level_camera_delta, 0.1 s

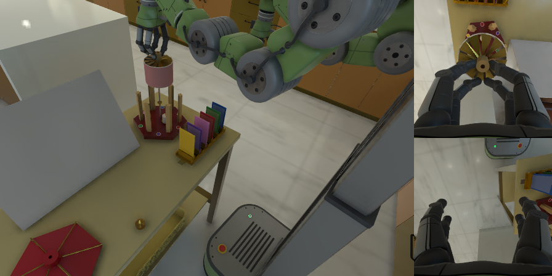R 247 416 943, 0 100 0, -67 0 -74, 126, tips 18 -74 147, 18 74 147, -18 74 147, -18 -74 147. L -149 362 781, 0 100 0, -54 0 -84, 18, tips 18 16 147, 18 -18 146, -18 -10 144, -18 9 144. Base. Camera 1480, 7 69 72, 100 -10 0

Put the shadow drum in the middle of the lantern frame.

R500500500500500500500 L500532500500501501485t500495498i500505498m500496502r500504502 B500500500
